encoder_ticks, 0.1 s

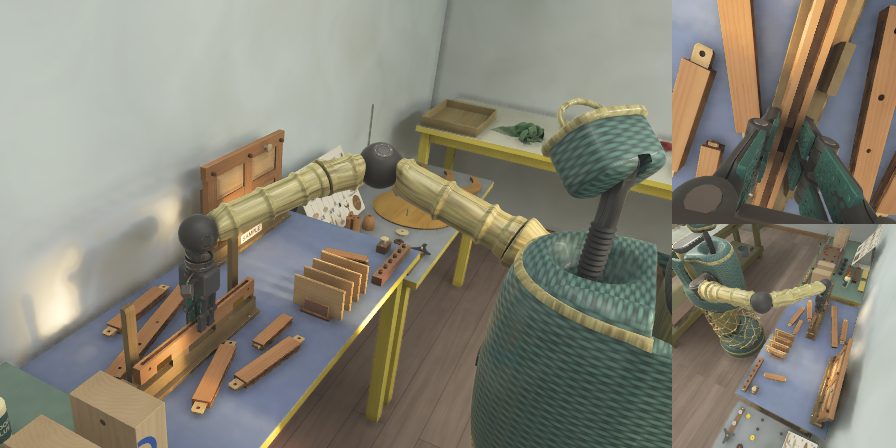R joints 105 9 69 76 109 77 -28, 830 126 112, 0 0 -100, 100 -1 0, 20. Torso joints 529. Base. Camera 88 1049 995, 36 -81 -46, -89 -45 8
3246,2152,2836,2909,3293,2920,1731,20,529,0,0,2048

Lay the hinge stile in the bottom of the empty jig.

3247,2149,2839,2898,3296,2926,1725,8,529,0,0,2048
